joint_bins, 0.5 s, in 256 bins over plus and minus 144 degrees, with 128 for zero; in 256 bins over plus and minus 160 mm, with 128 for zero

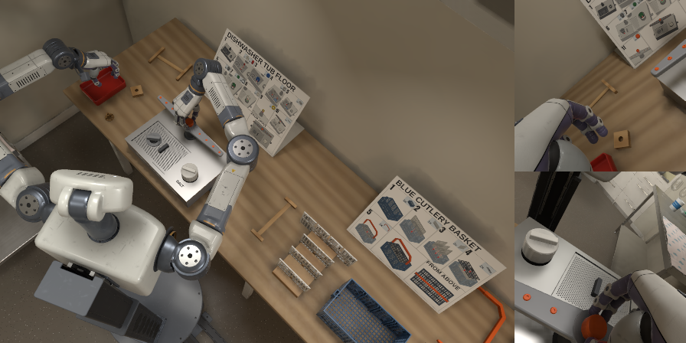R joints 92 6 -90 51 127 -101 -101, 554 6 169, 0 -1 -100, -86 50 -1, 22, tips 13 28 124, 25 64 126, 6 64 125, -10 40 60, -21 40 54. L joints 122 67 -118 99 101 -53 2, 577 329 219, 0 0 -100, -88 47 0, 46, tips 15 -16 124, 24 -78 125, 6 -77 125, -10 -40 66, -21 -39 59. Torso joints 700. Base. Camera -139 -394 1478, 41 7 -91, 34 -94 8

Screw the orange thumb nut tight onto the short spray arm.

134 144 121 156 119 165 181 17 129 129 127 128 127 127 128 127 128 128 129 125 128 129 126 128 128 128 128 128 128 128 122 128 128 128 128 128 128 128 128 128 128 128 128 128 128 128 126 128 128 128
